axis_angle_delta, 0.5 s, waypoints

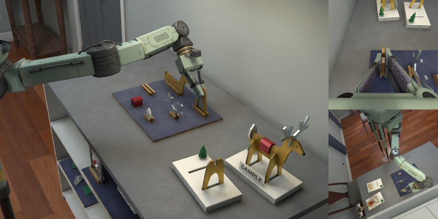R 789 -403 917, -20 -71 -68, -96 27 0, 5. Base. Camera -220 -1204 1677, 60 59 -55, 70 -71 1

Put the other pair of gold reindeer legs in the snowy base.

position: -0.7 -0.7 4.2; rotation: 0.00 0.01 1.00 6.3; gripper: 0.0
base: 0.0 0.0 0.0
